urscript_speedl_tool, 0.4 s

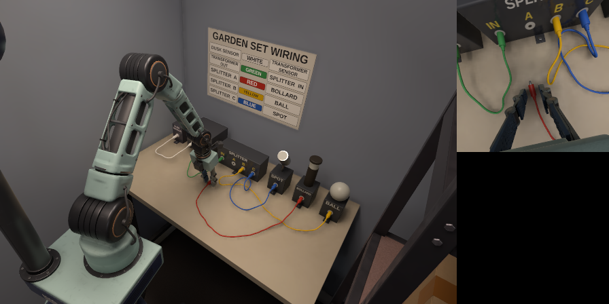R -33 833 890, 14 97 21, 83 0 -55, 32. Base. Camera 857, 3 60 80, 100 -6 0

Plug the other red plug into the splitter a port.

speedl(in_tool([-0.001, 0.000, 0.003, 0.00, 0.00, 0.00]), a=5)
rq_move(214)
set_base([0.000, 0.000, 0.000])
